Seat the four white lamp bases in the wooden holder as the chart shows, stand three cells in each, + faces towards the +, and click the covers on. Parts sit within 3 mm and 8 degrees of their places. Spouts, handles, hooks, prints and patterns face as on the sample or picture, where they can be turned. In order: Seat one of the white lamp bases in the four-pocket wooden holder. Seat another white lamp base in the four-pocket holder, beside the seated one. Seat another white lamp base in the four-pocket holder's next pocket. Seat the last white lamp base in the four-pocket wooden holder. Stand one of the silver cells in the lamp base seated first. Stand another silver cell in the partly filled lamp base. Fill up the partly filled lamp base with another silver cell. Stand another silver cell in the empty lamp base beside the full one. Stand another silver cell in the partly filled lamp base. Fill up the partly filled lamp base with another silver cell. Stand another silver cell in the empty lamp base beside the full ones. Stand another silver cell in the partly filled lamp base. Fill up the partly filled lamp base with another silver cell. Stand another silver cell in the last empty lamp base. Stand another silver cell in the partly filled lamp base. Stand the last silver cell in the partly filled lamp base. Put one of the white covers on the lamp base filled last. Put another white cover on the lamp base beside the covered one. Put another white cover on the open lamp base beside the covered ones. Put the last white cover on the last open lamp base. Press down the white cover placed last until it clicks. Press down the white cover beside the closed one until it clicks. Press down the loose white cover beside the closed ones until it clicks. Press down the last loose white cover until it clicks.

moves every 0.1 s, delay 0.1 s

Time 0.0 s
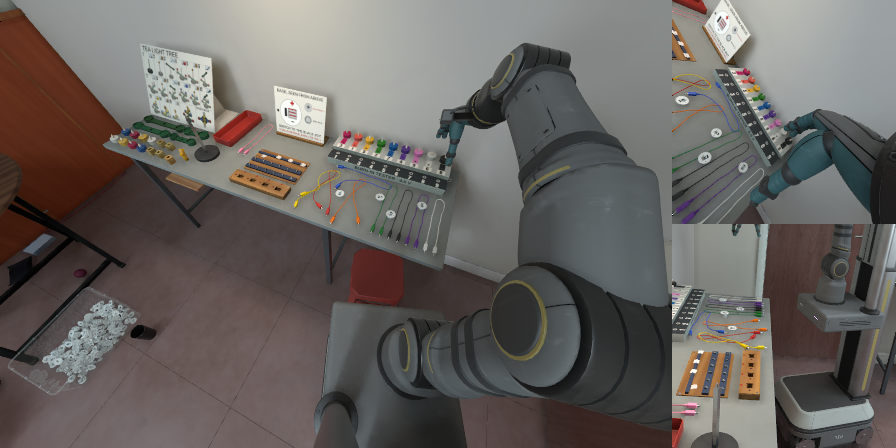C556 R563581359500600500509500600081t513490603i518589604m503590605e545544258

hold
Rm500499500
Ri498500500m500484499
Ri496500500m500463488
Ri496500500m501453468
Ri497500500m502465463
Rm501485474
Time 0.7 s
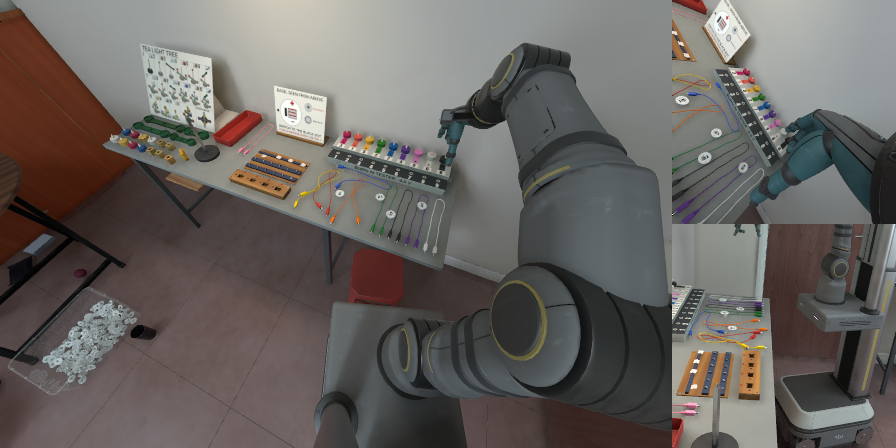C556 R563581359500600500509500600064t513490603i514589604m504544584e545544258

hold
Rm500499495
Rm500500496
R501502501
R501506501e500507500
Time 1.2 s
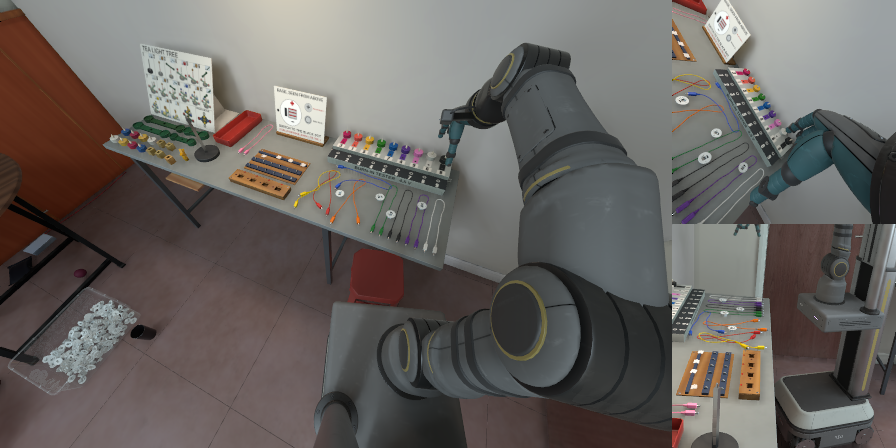C556 R563581359500600500509500600061t513489603i513589604m505537564e545544258

R500514500e500514500
R500522500e500522500
R500529500e500526499
R501534501e500528499
R501533501e500528500
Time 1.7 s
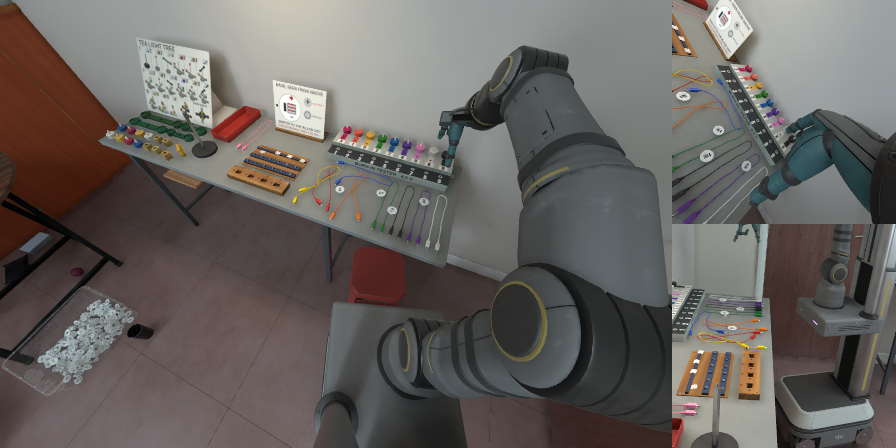C556 R563583359500600500509500600061t513489603i513589604m505537563e545545258

R501529500e500528500
R500527500e500528500
R500527500e500528500
R500528501e500528500
R500528501e500528500
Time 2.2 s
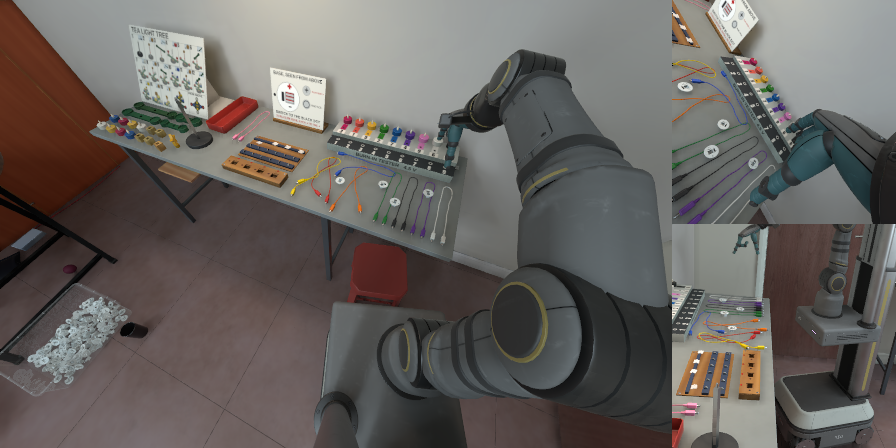C556 R565583358500600500510500599061t513489603i513589604m505537563e546543256

R501528501e500528500
R501528500e500528500
R501528500e500528500
R500528500e500528500
R500527500e500528500
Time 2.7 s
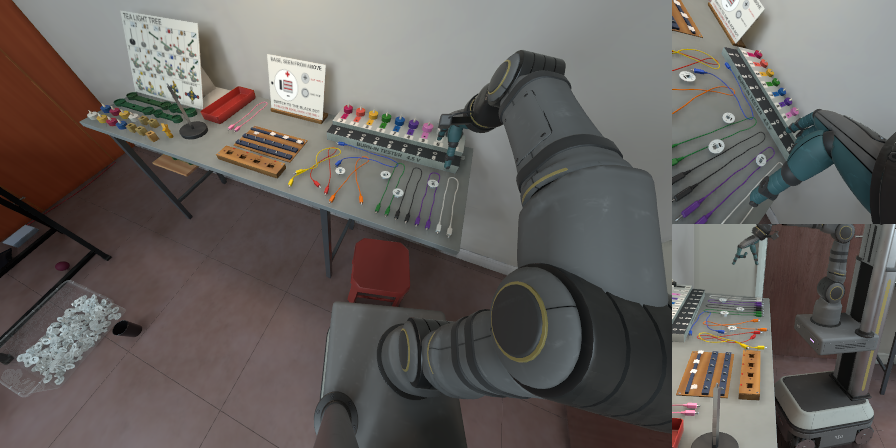C556 R561585357500600500510500600061t513489603i513589604m505537563e542546256

R500524500e500528501
R501519501e500527501
R501512501
hold
hold
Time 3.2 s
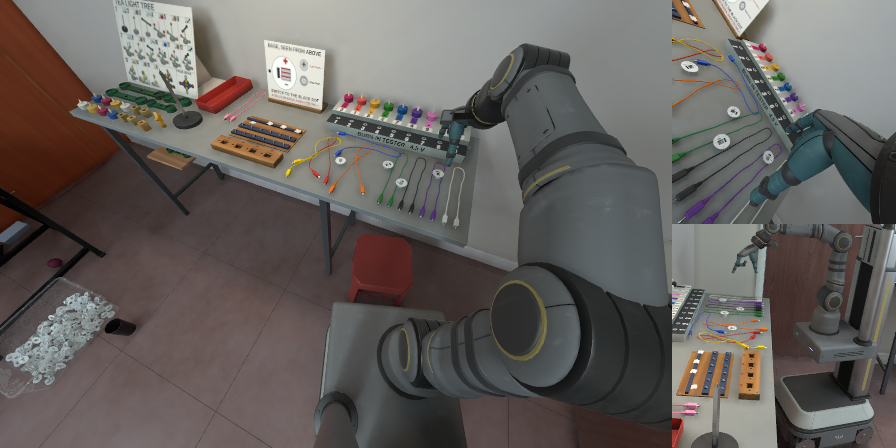C556 R562580358500600500510500599061t513489603i513589604m505537563e543543257

hold
R502505502500504500500t500502500i500499500
R504510505500510500500t500507501i500494501
R508518509500521500500t500510499i500489496
R511526513500530500500t500512494i500485489
R514532517501537499500t500513487i500487487
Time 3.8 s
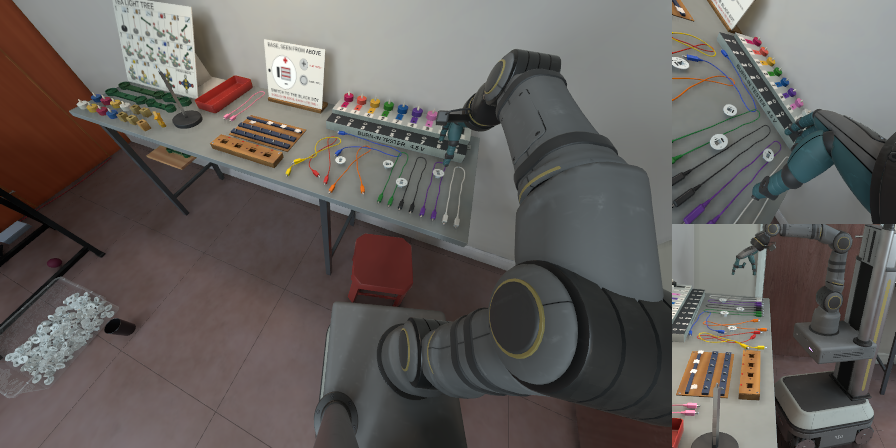C556 R563582359500600500519500598051t513496604i513581604m505537563e542543257

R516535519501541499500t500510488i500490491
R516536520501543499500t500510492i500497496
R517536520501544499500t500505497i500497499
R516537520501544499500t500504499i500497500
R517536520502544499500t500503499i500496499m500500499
